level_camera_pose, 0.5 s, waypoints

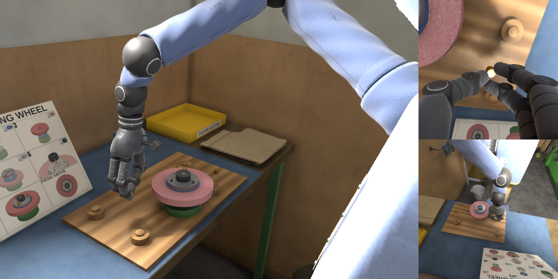R -178 517 775, -4 100 -7, -40 -8 -91, 0, tips 0 -11 176, 15 17 178, -15 4 175. Base. Camera 632, 3 42 91, 100 -7 0
R456629444496600493460492409000t500500500i500500500m500500500 B500500500

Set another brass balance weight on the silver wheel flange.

R477621458500600492491492401000t500507497i500490496m500500499
